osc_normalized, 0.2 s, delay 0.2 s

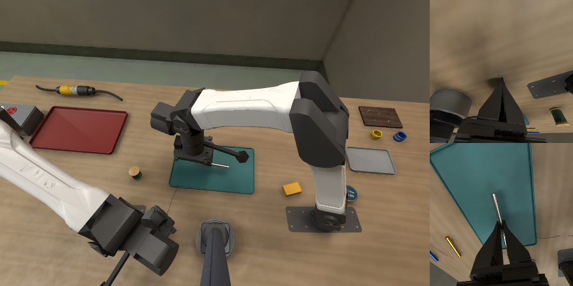R 211 19 45, 7 3 -100, -98 17 -6, 9. L -14 164 13, 19 -15 -97, 66 75 1, 0. Camera -91 1 631, 54 0 -84, 1 -100 0

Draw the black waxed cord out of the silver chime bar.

[-0.009, -0.022, -0.076, -0.016, 0.007, 0.000, 1.00, -0.052, 0.019, 0.000, -0.008, -0.028, -0.021, 1.00]
